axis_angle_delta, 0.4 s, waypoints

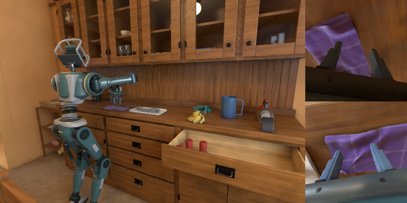R 408 -111 260, 0 0 -100, -10 99 0, 56. L 521 36 258, 0 0 -100, 84 -54 0, 56. Base. Camera -851 -1266 599, 85 50 -20, 50 -87 -3

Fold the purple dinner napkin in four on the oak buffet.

right position: -2.1 3.5 -0.3; rotation: 0.03 0.06 -1.00 4.8
left position: -0.1 -2.4 -0.7; rotation: -0.01 -0.01 -1.00 25.7
base: 0.0 0.0 0.0
